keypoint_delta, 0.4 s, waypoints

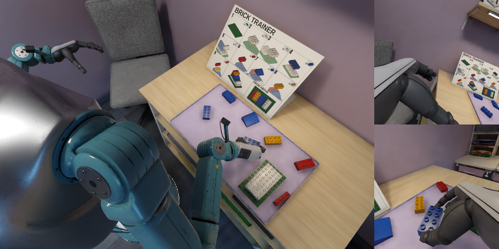R 202 668 267, 31 76 58, 88 0 -47, 37, tips 15 10 125, 16 82 125, 6 43 66. L -410 528 585, 85 41 -33, -39 8 -92, 96, tips 15 12 123, 21 -106 124, 4 -106 125. Base. Camera 748, -5 88 47, 100 5 0

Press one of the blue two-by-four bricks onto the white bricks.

R537491439556499476516499470t503533493i503466492m500501497 L500500500 B500500500
